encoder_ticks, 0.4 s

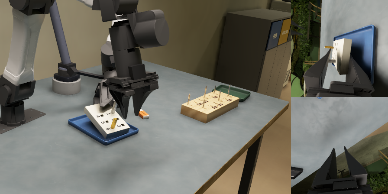R joints -3 14 84 63 90 33, 436 -297 139, 31 -2 -95, 56 81 16, 26. L joints 67 21 133 -35 104 109, 259 -160 53, 56 -69 -47, -44 23 -87, 46. Camera 793 -942 459, -42 84 -35, 87 48 10
2012,2210,3009,2770,3073,2418,26,2807,2283,3560,1651,3233,3290,46

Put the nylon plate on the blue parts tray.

2012,2210,3009,2770,3073,2418,26,2827,2278,3535,1746,3247,3269,46
